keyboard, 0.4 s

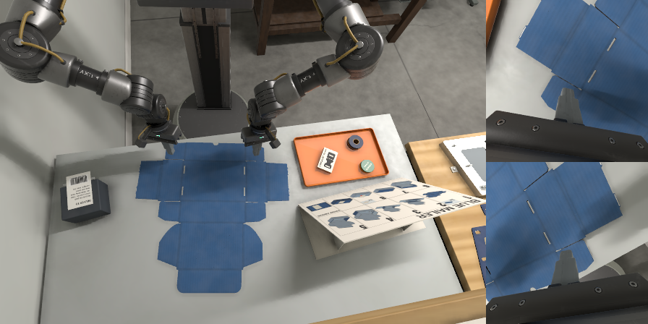R -220 850 359, 9 96 -26, -95 16 25, 0. L 86 861 365, -1 97 -26, -95 -9 -31, 0. Base. Camera 910, 4 94 35, 100 -4 0

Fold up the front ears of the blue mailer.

R> a46 f35 w1 e4 j10 L> d47 f26 s3 q1 l6
